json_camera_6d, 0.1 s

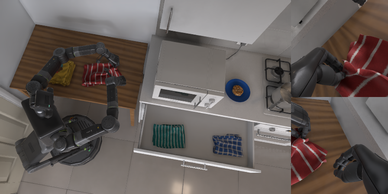R -216 -114 1668, -31 26 92, 81 -44 39, 0, tips 15 39 125, 24 54 126, 6 52 126, -10 40 66, -22 39 59. L -263 -266 1796, -5 34 94, -95 -31 7, 0, tips 16 -39 125, 21 -54 126, 5 -51 126, -13 -47 122, -27 -49 110. Base. Camera 2441, 5 -34 -94
{"right": {"position": [-0.216, -0.114, 1.668], "rotation": [-0.503, -0.861, 0.074, 0.808, -0.439, 0.393], "gripper": 0.000, "thumb": [0.015, 0.039, 0.125], "index": [0.024, 0.054, 0.126], "middle": [0.006, 0.052, 0.126], "ring": [-0.010, 0.040, 0.066], "little": [-0.022, 0.039, 0.059]}, "left": {"position": [-0.263, -0.266, 1.796], "rotation": [-0.314, 0.889, -0.334, -0.948, -0.311, 0.066], "gripper": 0.000, "thumb": [0.016, -0.039, 0.125], "index": [0.021, -0.054, 0.126], "middle": [0.005, -0.051, 0.126], "ring": [-0.013, -0.047, 0.122], "little": [-0.027, -0.049, 0.110]}, "base": [0.000, 0.000, 0.000]}

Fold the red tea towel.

{"right": {"position": [-0.211, -0.130, 1.687], "rotation": [-0.541, -0.841, -0.005, 0.753, -0.487, 0.444], "gripper": 0.000, "thumb": [0.015, 0.044, 0.124], "index": [0.023, 0.050, 0.125], "middle": [0.006, 0.049, 0.125], "ring": [-0.010, 0.040, 0.065], "little": [-0.021, 0.039, 0.060]}, "left": {"position": [-0.263, -0.266, 1.796], "rotation": [-0.314, 0.889, -0.334, -0.948, -0.311, 0.066], "gripper": 0.000, "thumb": [0.020, -0.077, 0.103], "index": [0.019, -0.031, 0.115], "middle": [0.005, -0.040, 0.119], "ring": [-0.013, -0.047, 0.122], "little": [-0.028, -0.050, 0.109]}, "base": [0.000, 0.000, 0.000]}
